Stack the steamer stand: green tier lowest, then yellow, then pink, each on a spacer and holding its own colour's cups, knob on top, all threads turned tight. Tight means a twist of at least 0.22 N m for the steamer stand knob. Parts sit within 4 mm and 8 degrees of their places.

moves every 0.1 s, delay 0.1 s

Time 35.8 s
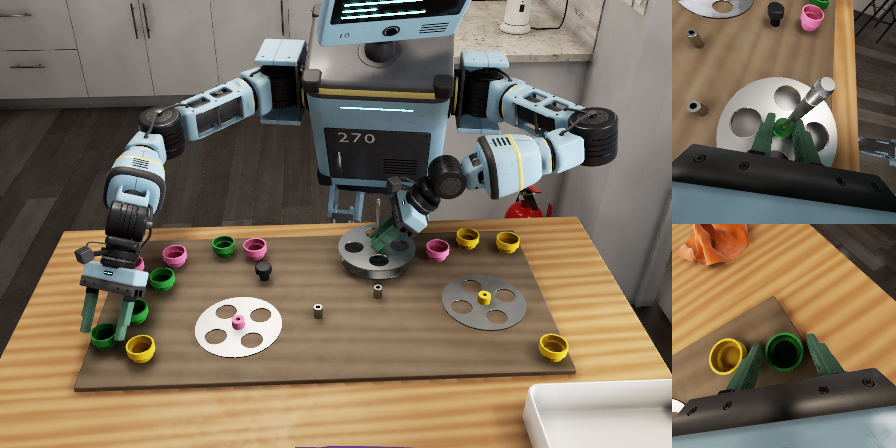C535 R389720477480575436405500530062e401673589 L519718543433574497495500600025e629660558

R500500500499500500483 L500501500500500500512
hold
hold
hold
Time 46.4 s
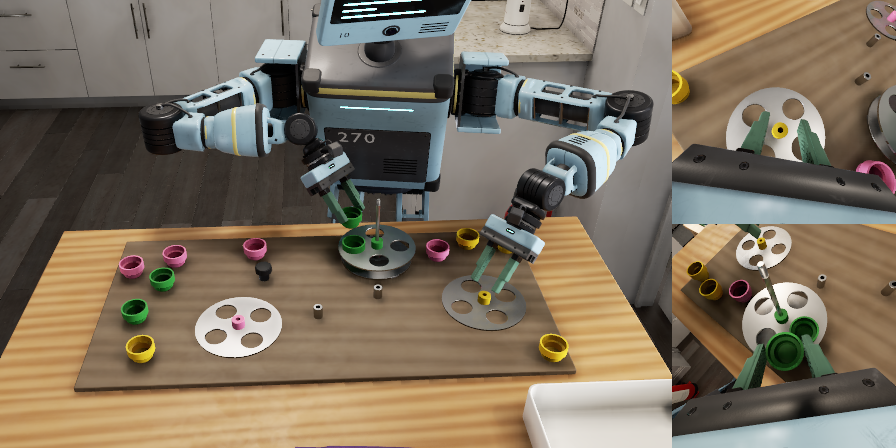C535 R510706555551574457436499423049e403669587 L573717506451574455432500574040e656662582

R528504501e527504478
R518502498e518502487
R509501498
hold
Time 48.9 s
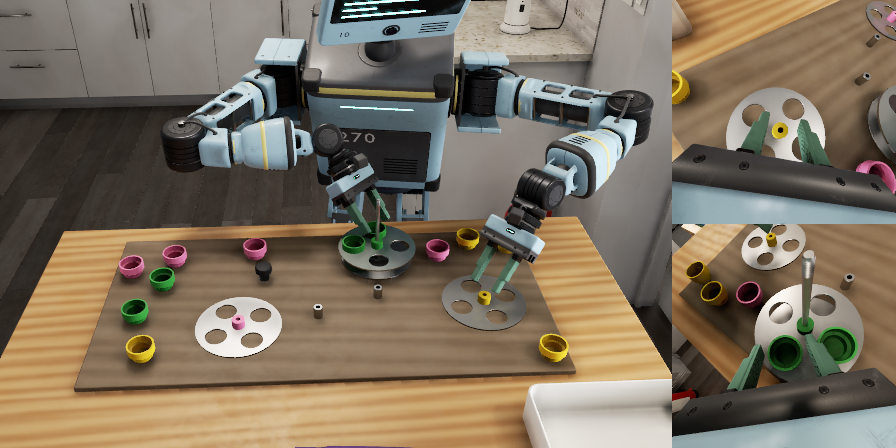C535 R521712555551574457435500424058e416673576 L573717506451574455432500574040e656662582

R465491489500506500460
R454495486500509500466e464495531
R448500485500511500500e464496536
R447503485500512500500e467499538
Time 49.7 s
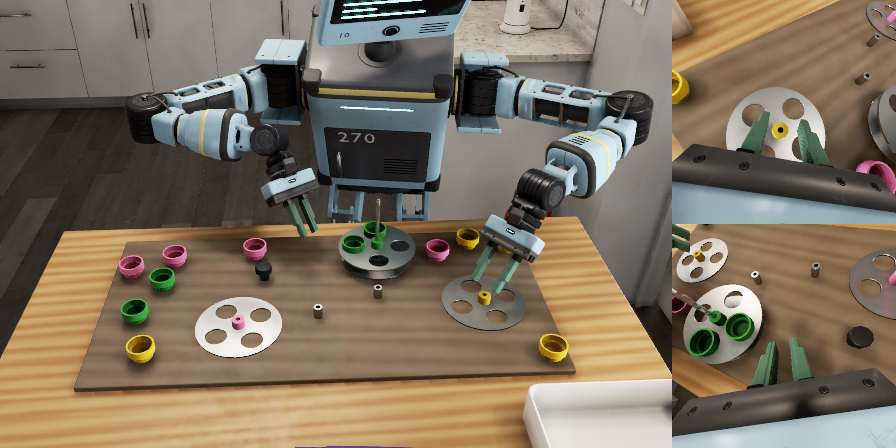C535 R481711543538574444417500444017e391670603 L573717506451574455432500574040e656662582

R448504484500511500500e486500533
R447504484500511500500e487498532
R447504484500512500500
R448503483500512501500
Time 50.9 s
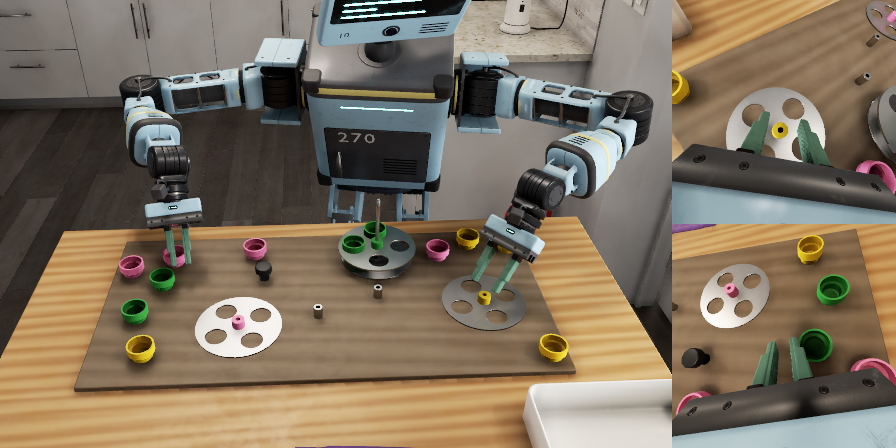C535 R416714522515574435402500478017e381671630 L573717506451574455432500574040e656662582

R492500495e500501500
Re500502500
hold
R500500500
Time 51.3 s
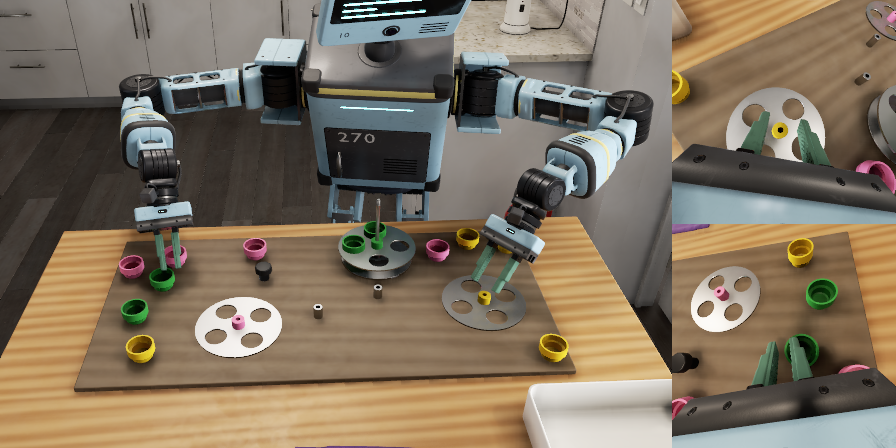C535 R413715520515574435402500478017e381670629 L573717506451574455432500574040e656662582

R500501500
R500504500
R501508500
R501510500
R500510500
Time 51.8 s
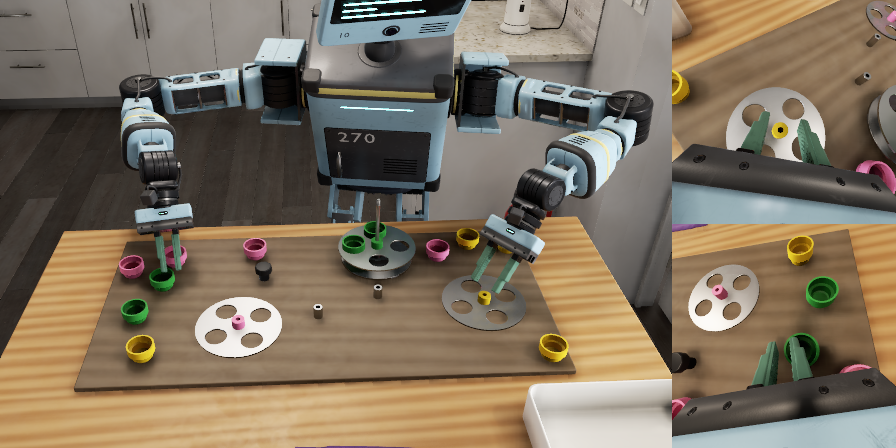C535 R413717520515574435402500478017e381670629 L573717506451574455432500574040e656662582

R499508500
R500505500
R500502500
R500501500
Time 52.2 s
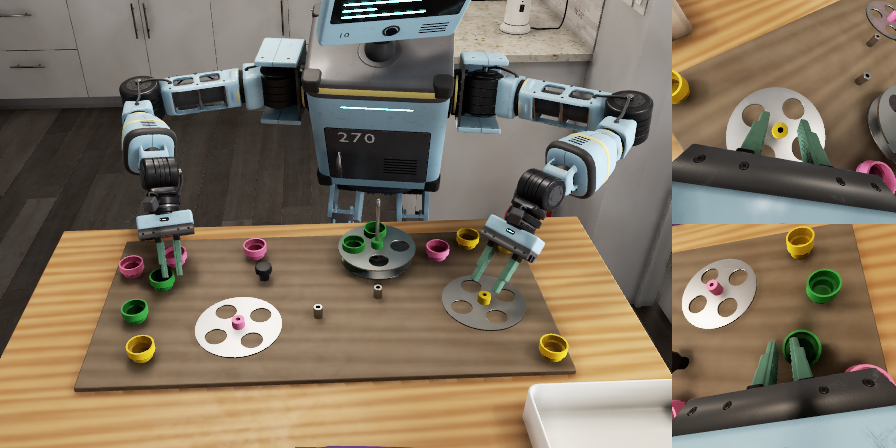C535 R413720520515574435402500478017e381671629 L573717506451574455432500574040e656662582

R500500500500500500482
R500500500
hold
hold
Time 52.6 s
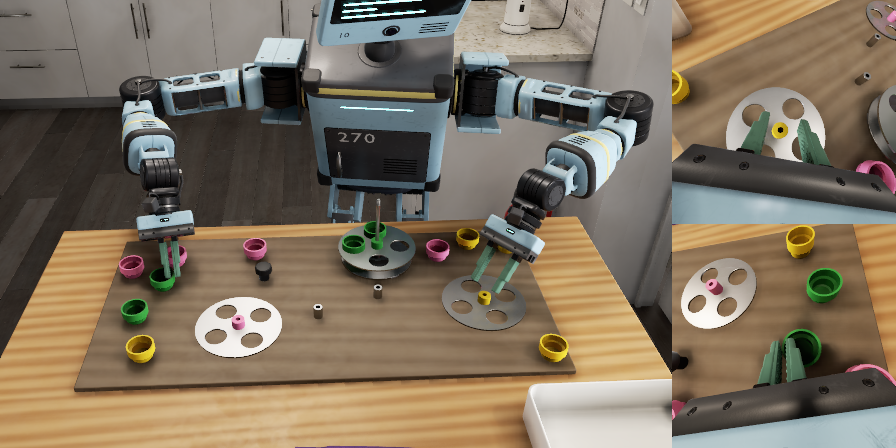C535 R413720520515574435402500478005e381671629 L573717506451574455432500574040e656662582

R501499501
R505492506
R512484511
R525477515
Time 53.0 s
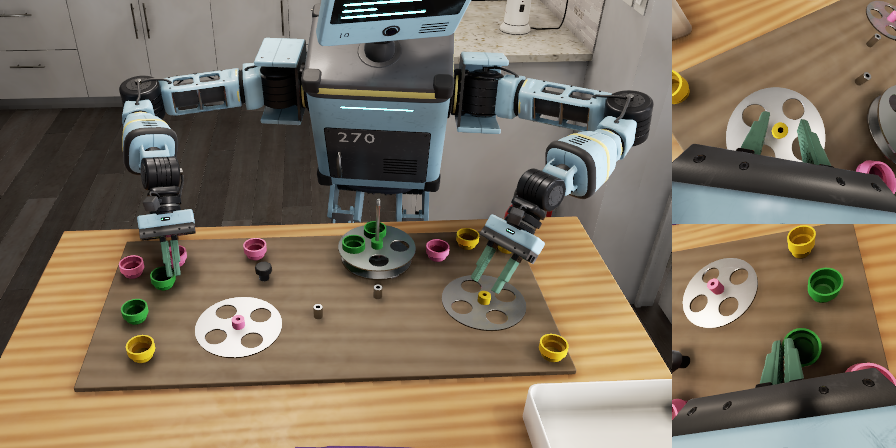C535 R414719521515574435402500478004e381671629 L573717506451574455432500574040e656662582

R537474515
R544474514500499500500
R546475513e503492486
R547477512500498500500
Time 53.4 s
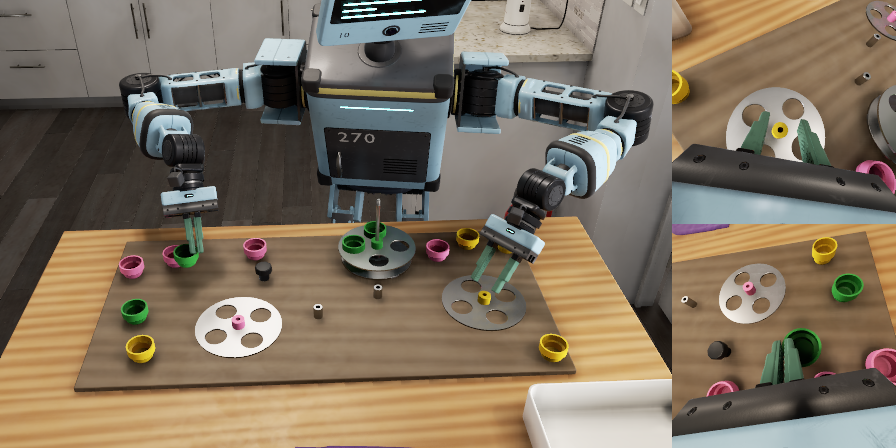C535 R429708527515574434403500478004e381669629 L573717506451574455432500574040e656662582

R548478511
R549479510
R549478509500499500500
R549479509500498500500e516486463
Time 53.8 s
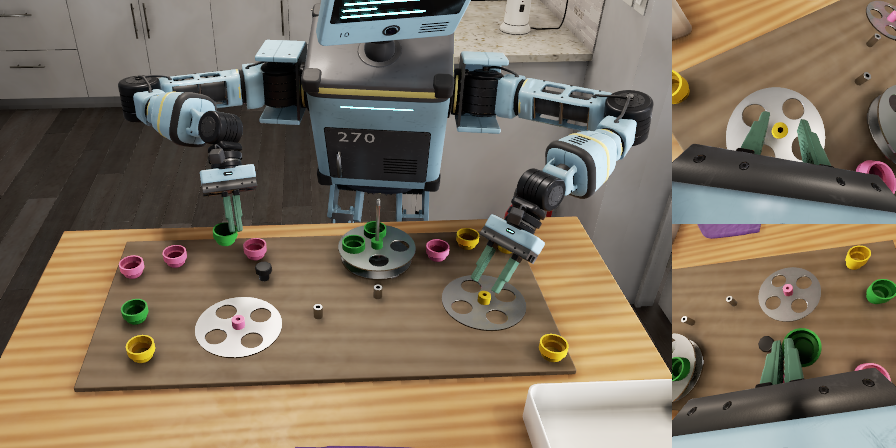C535 R449698532516574435403500476004e383666619 L573717506451574455432500574040e656662582

R550480509e519482461
R550480510500499500500
R550481511500498500500
R550482511
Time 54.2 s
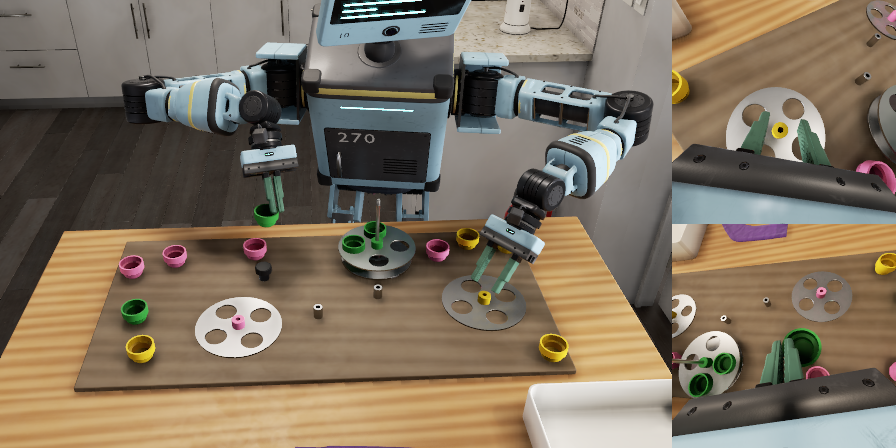C535 R471690536517574435403500474004e391660602 L573717506451574455432500574040e656662582

R550483511
R550485513500499500500e540477464
R551487514500498500500e543475468
R550489516
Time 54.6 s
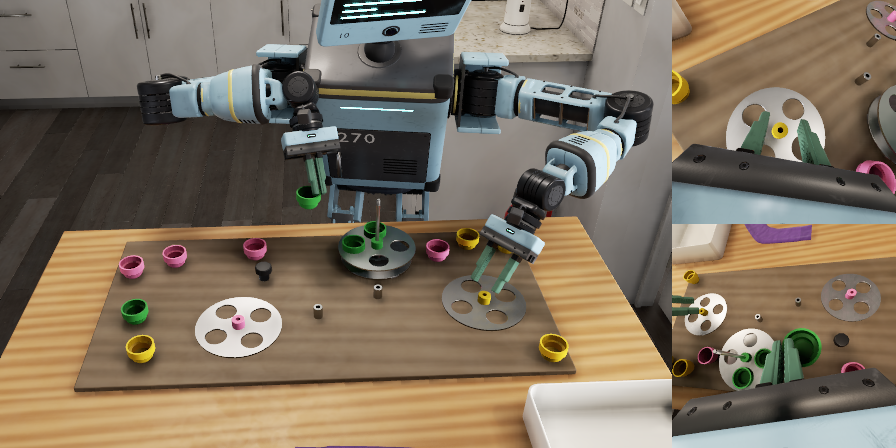C535 R493682542519574435404500472004e407651585 L573717506451574455432500574040e656662582

R550493518
R549500521
R547507523
R543518520
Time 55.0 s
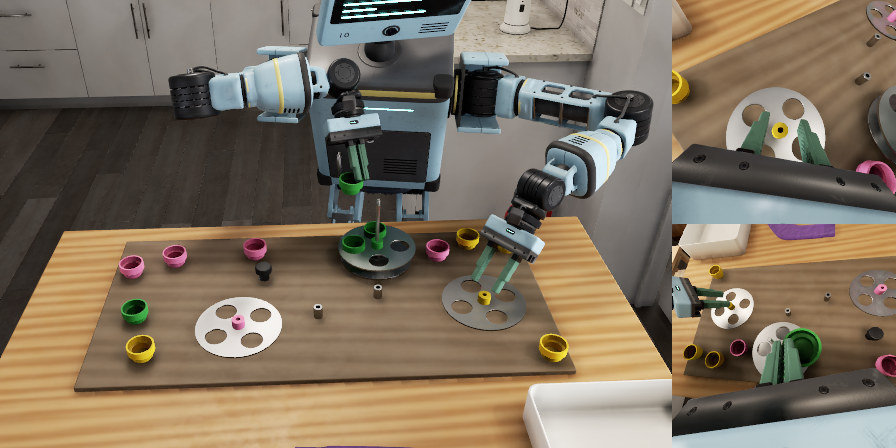C535 R515680550519574436404500471004e428644573 L573717506451574455432500574040e656662582

R538528513e546505485
R533537500e537514487
R528540487e529519490
R520539480e519523492
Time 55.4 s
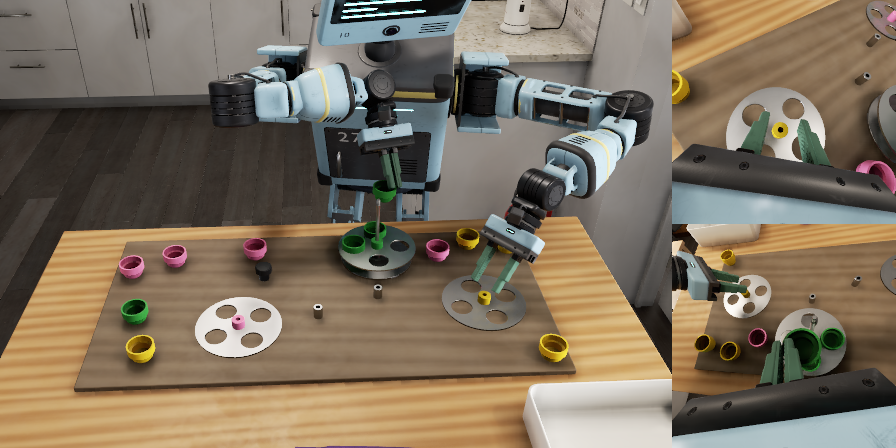C535 R532691555519574436404500471004e448646566 L573717506451574455432500574040e656662582

R514533477
R509524481
R504516486
R501507492
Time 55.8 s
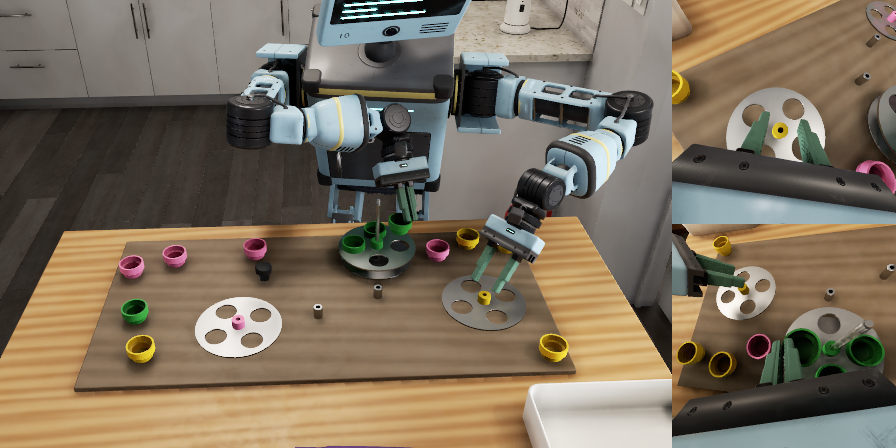C535 R539705546520574436404500471004e454655563 L573717506451574455432500574040e656662582

R500502498
hold
R500500500
R500501500499500500500
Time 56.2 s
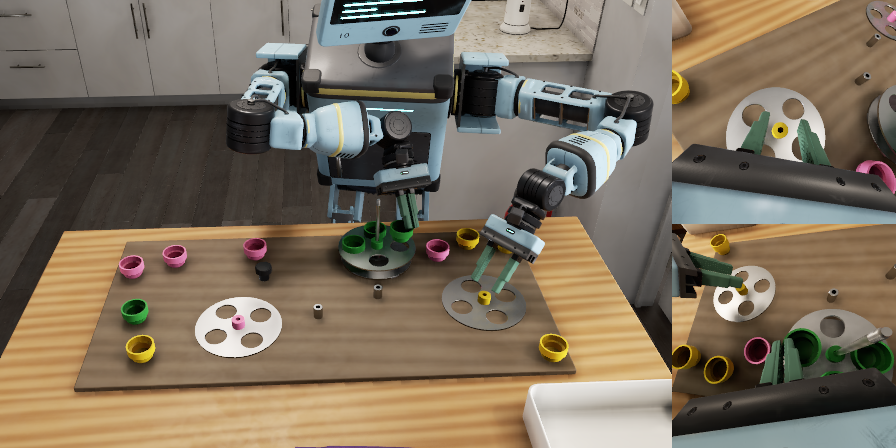C535 R540707544520574436404500471004e454656563 L573717506451574455432500574040e656662582

R499505501493500499500
R498509502488500497500
R499509503490500497500
R500508502495500498500
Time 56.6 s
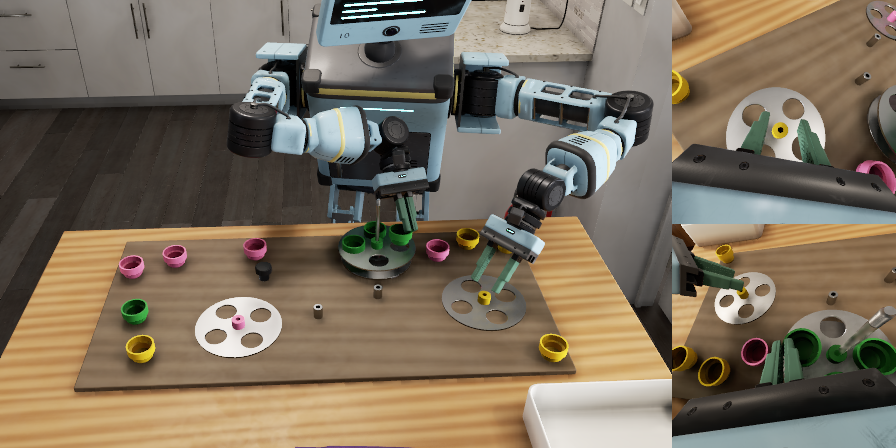C535 R539710545522566428404500471004e455658562 L573717506451574455432500574040e656662582

R500507500
R500508500501500500500
R500509499506500502500e500500500
R501509499510500503500e499500500
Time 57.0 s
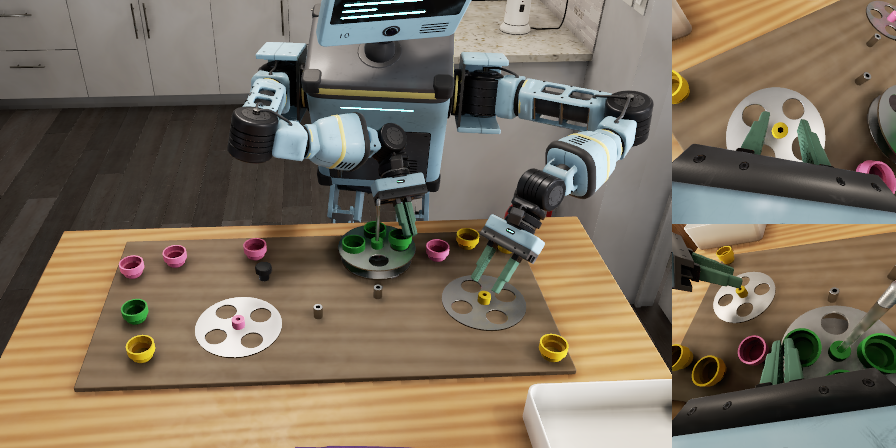C535 R539713545522565428404500471004e455660562 L573717506451574455432500574040e656662582

R501507498509500503500e499500500
R500505499506500502513e499500500
R500502499503500501500
hold
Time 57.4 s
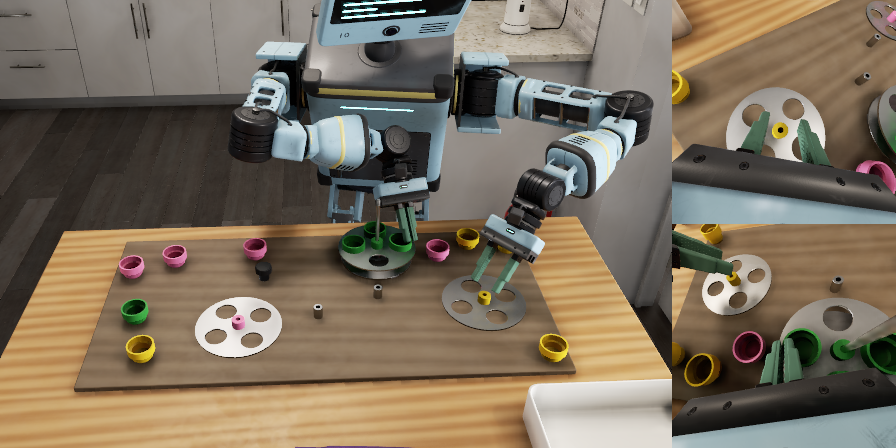C535 R539716544519574435404500471004e455660562 L573717506451574455432500574040e656662582

hold
hold
hold
R500499500
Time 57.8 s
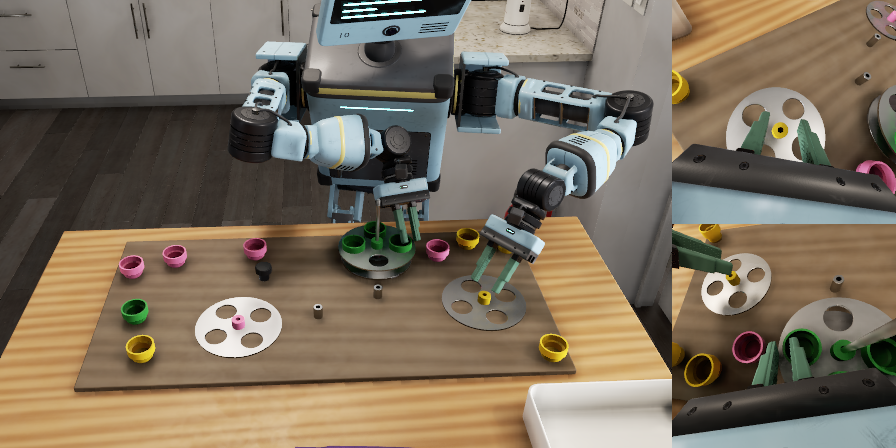C535 R539716544519574436404500471017e455660562 L573717506451574455432500574040e656662582

R500492500
R500481500
R499468499
R498458497500500500540e493474504
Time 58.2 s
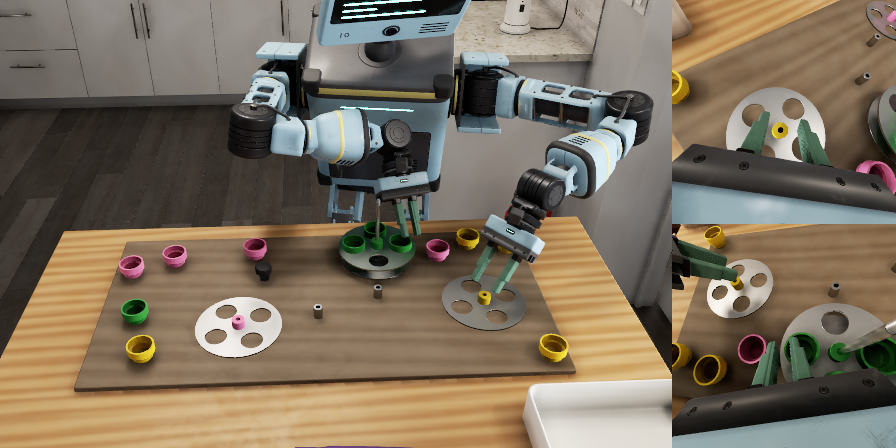C535 R539710544519574436404500471017e455658562 L573717506451574455432500574040e656662582

R495452493500500500540e490471507
R492450488500500500537e486473508
R488453482500497500500
R483458476500494500500
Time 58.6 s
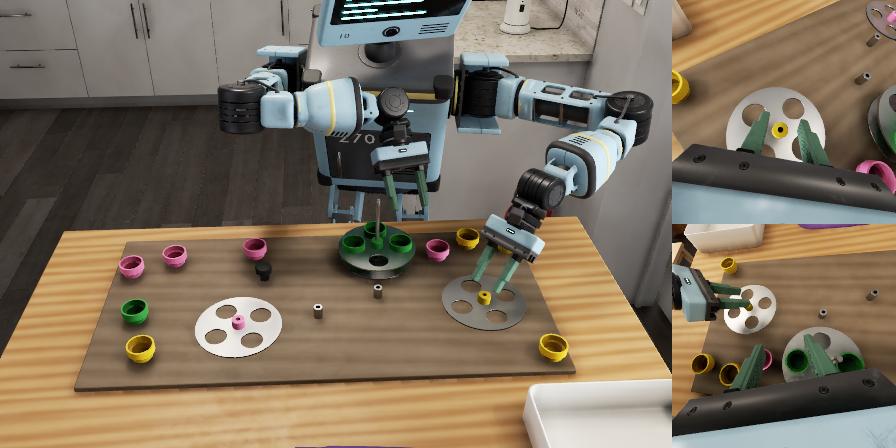C535 R537689541520574436405500470061e451647565 L573717506451574455432500574040e656662582

R478468469501493500500
R473476464500492500500
R467487465500492500500
R461496469500492500500
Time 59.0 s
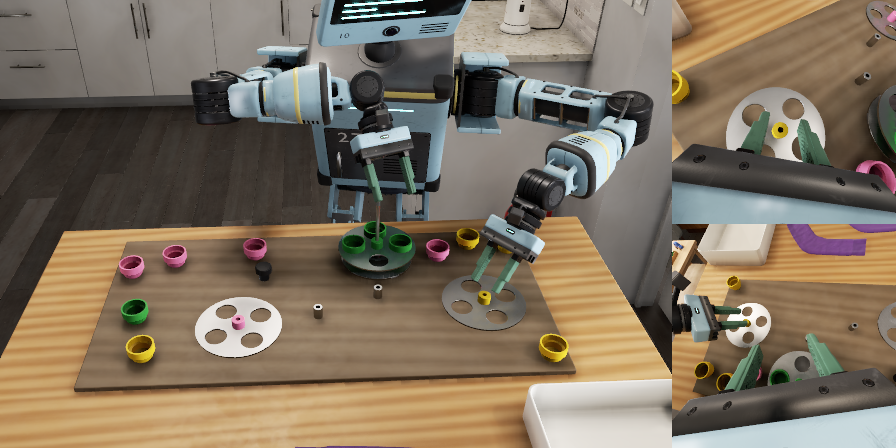C535 R526676527527574439408500460062e437644569 L573717506451574455432500574040e656662582

R456503475500492500500e457514516
R453507479500492499500e458514519
R452510483500492499500
R452513485500491500500
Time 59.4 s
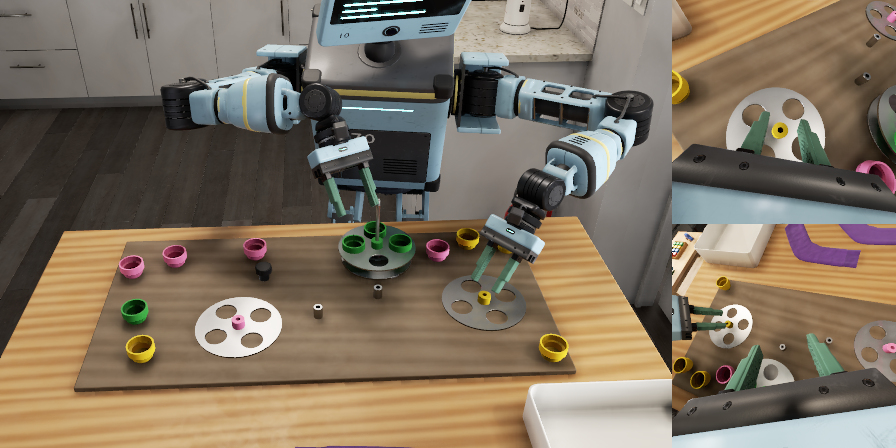C535 R507678516534574442414500449062e420650576 L573717506451574455432500574040e656662582

R452514487500491500500
R452514488500492500500
R452514490500492500500
R452515491500492500500
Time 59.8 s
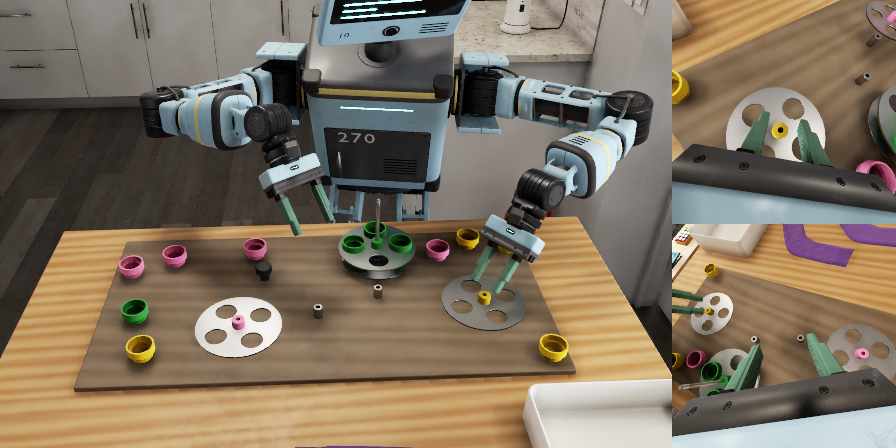C535 R486684511541574447421500439062e405659585 L573717506451574455432500574040e656662582

R452517491500494500500e479511523
R451517491500496500500
R451517492
R451518493500499501500
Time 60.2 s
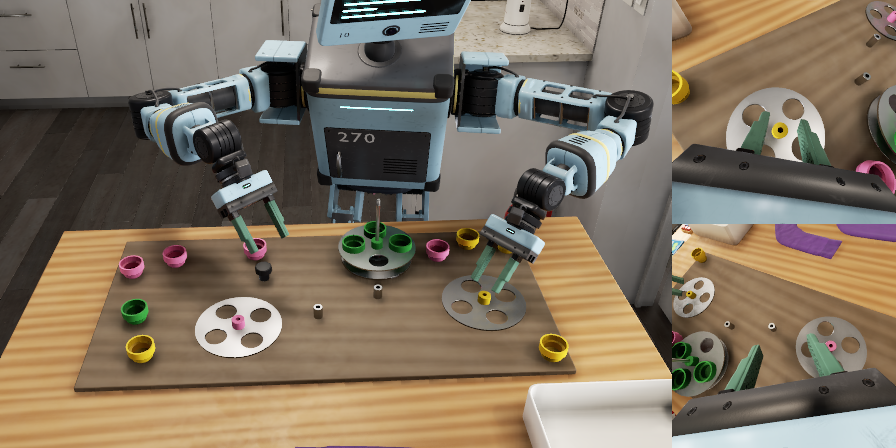C535 R464691507545574450426500433062e396664595 L573717506451574455432500574040e656662582

R451518493
R451518493500499500500
R451518493
R451518492
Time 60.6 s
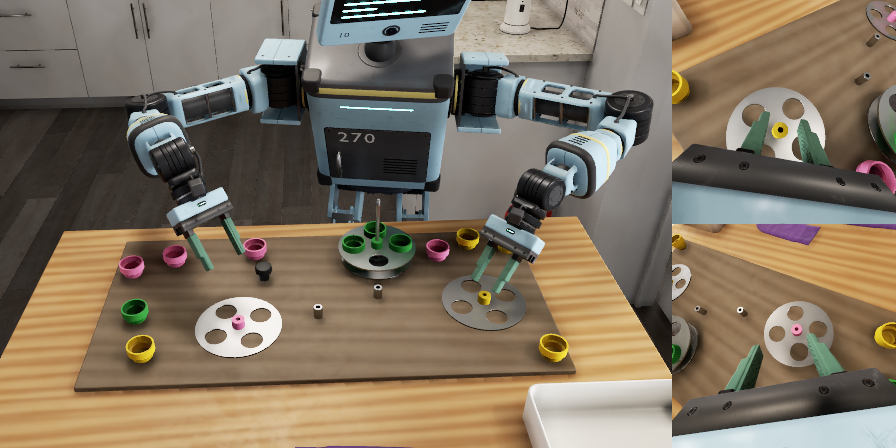C535 R443699504546574451427500432062e391670602 L573717506451574455432500574040e656662582

R451519492
R451518491
R451518491e501503499
R452518491
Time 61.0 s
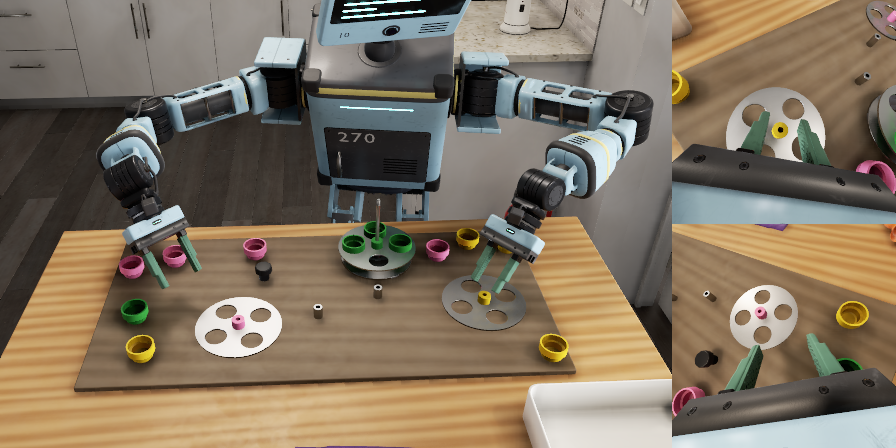C535 R421707500546574451427500432062e390674604 L573717506451574455432500574040e656662582

R456516490
R463515490
R474511491
R484508492
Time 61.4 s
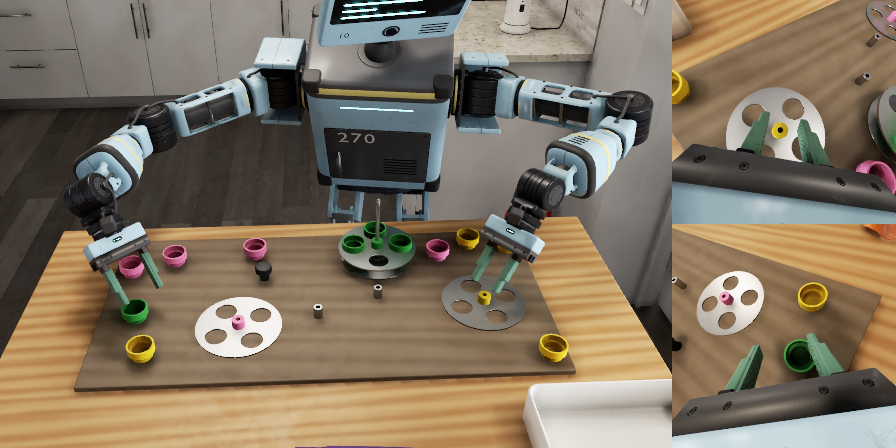C535 R403713496546574451427500432062e393675600 L573717506451574455432500574040e656662582

R493504495
hold
R500500500
hold
R500501500
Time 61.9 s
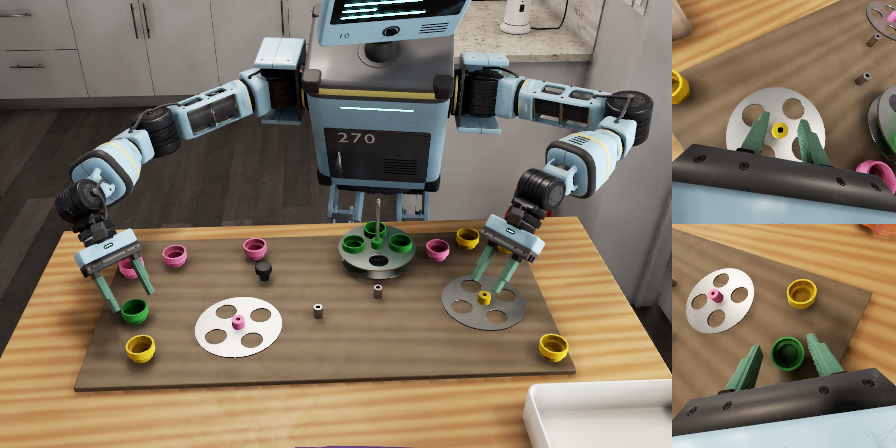C535 R400715495545574451427500432062e395676596 L573717506451574455432500574040e656662582

R500504500
R499509500
R499511499
R500510499
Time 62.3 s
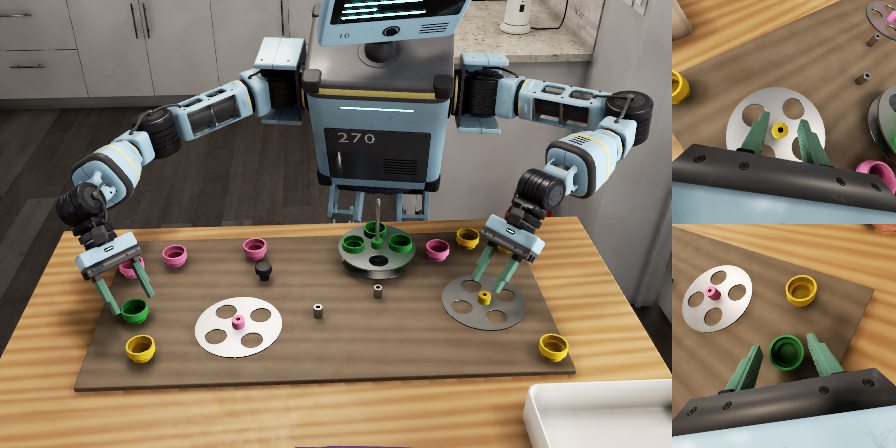C535 R400718495545575451427500432062e396677596 L573717506451574455432500574040e656662582

R500508500
R500506500
hold
hold
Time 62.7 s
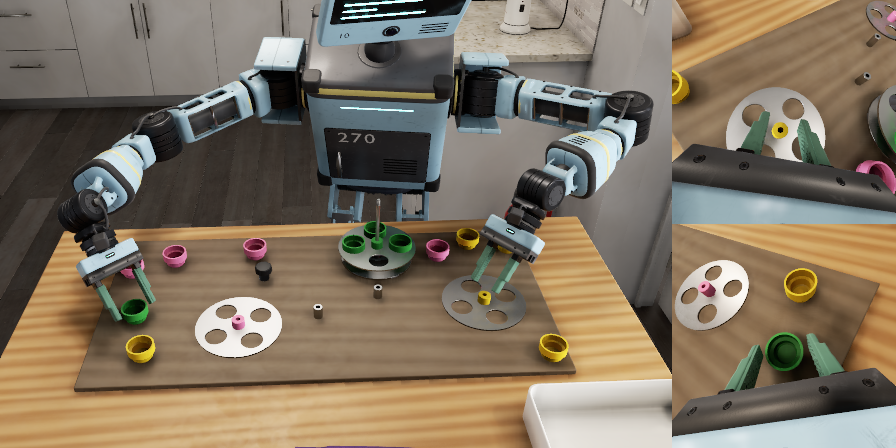C535 R400721494545574451427500432062e396679596 L573717506451574455432500574040e656662582

R500500500500500500483
hold
hold
hold
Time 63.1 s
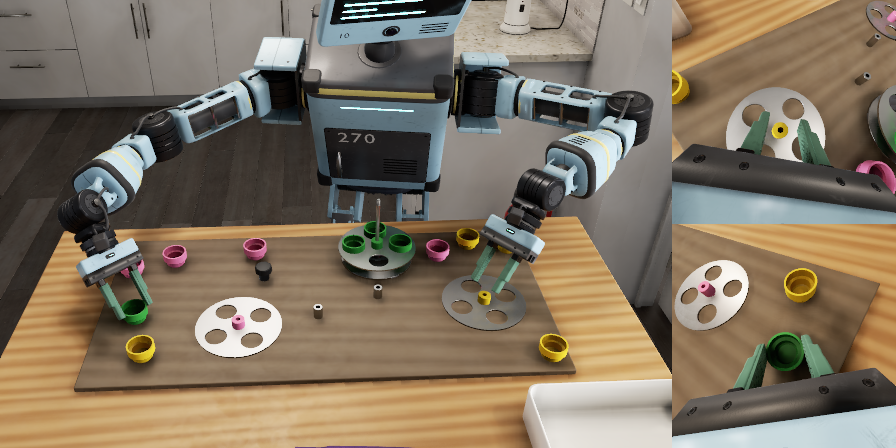C535 R400721494545574451427500432048e396679596 L573717506451574455432500574040e656662582

R501499501
R508494503500496500500
R517488506500492500500
R530484509500488499500
R541484512500484499500
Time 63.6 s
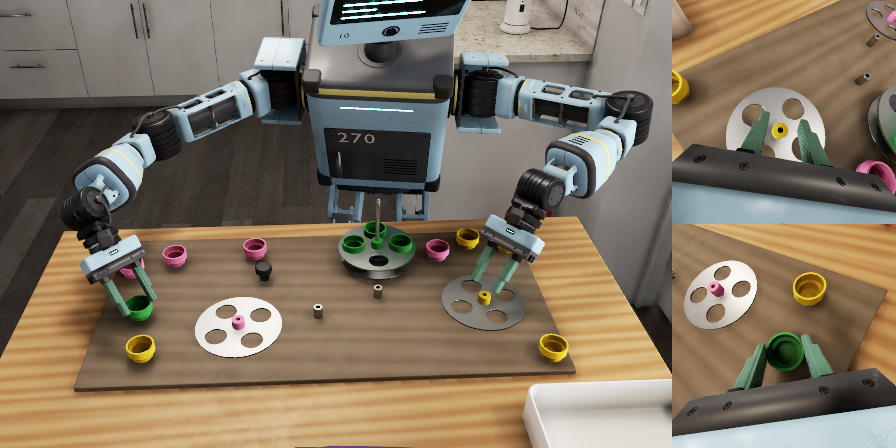C535 R404718496548574454431500428048e396678596 L573717506451574455432500574040e656662582

R547486513500482500500
R549487514500482500500
R549488515500482500500
R549489515500481499500
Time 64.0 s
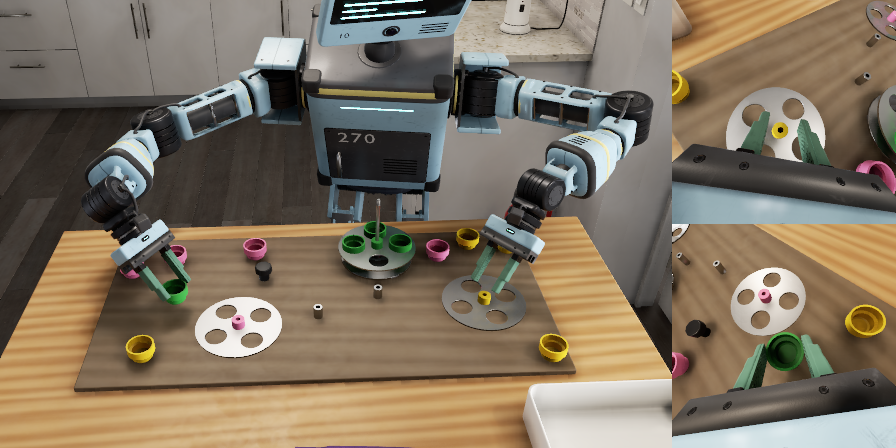C535 R423712501558574467451500413048e395677596 L573717506451574455432500574040e656662582

R549491514500481499500e508496490
R550493514500482500500
R549494515500482500500
R549495515501482499500
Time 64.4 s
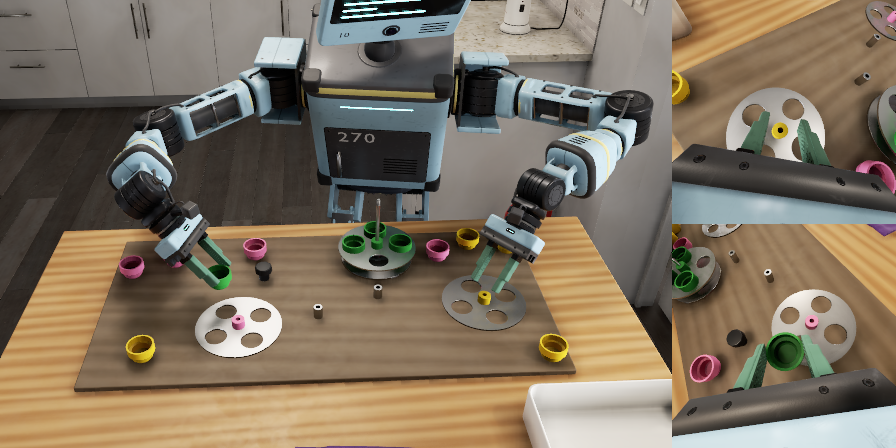C535 R445708507565574484476499403048e398675592 L573717506451574455432500574040e656662582

R549496515500482499500
R550497515500482500500
R549498515500482500500
R549498515500482500500
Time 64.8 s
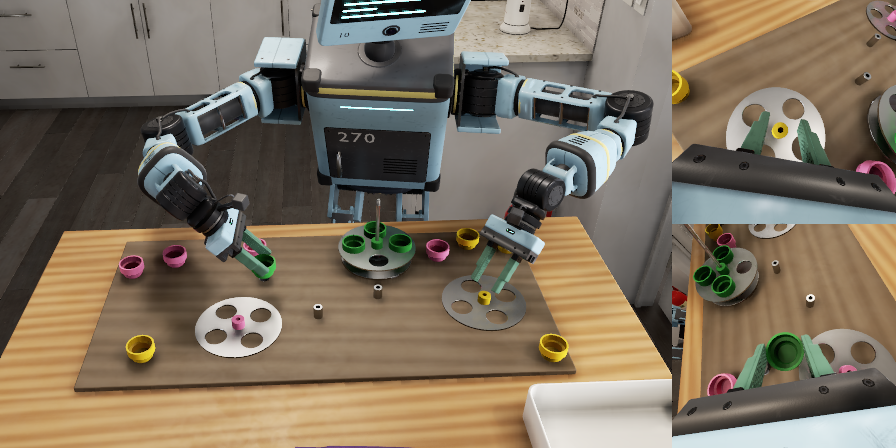C535 R466706514567574502503500400048e405676585 L573717506451574455432500574040e656662582

R549500515500482500500
R549501515500481500500e529497478
R549501515500482499500
R548500515500482499500
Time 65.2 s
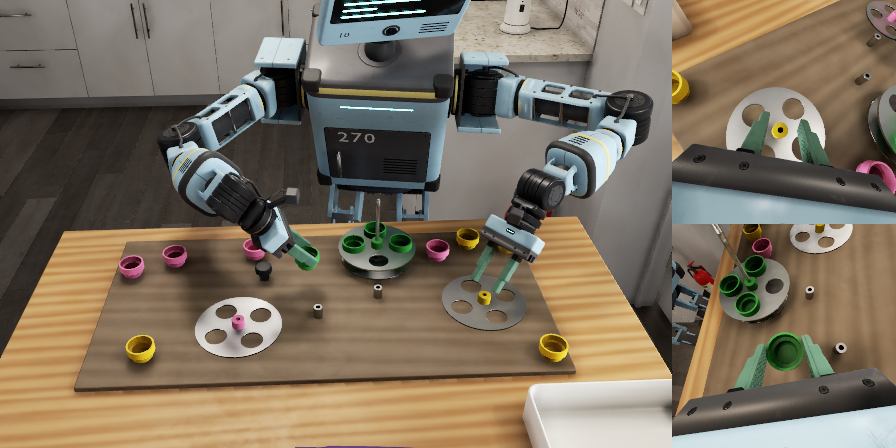C535 R488706521563575520531500405048e416676576 L573717506451574455432500574040e656662582

R548502515500482500500
R548502515500482500500
R544502515500484500500
R537502514500486500500
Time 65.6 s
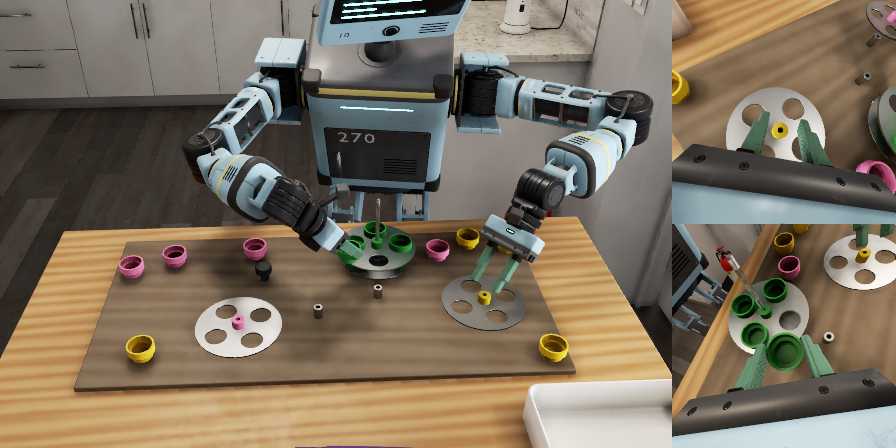C535 R509707527556574537556500417048e432677568 L573717506451574455432500574040e656662582

R526502511500490500500
R517502508500493500500
R508501504
hold
